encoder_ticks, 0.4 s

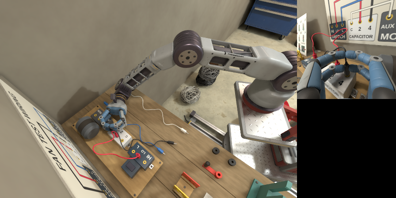R joints -8 72 64 93 90 -44, 963 348 89, -10 99 4, 99 10 -3, 0, tips 18 -8 131, 18 5 131, -18 12 129, -18 -12 129. Torso joints 395. Base. Camera 711 554 655, 18 -57 -80, -97 -24 -5
1957,2864,2774,3107,3071,1548,0,18,-8,131,18,5,131,-18,12,129,-18,-12,129,395,0,0,2048

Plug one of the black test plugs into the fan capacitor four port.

1958,2882,2761,3106,3071,1544,1,18,6,122,18,-16,116,-18,-5,119,-18,6,119,395,0,0,2048
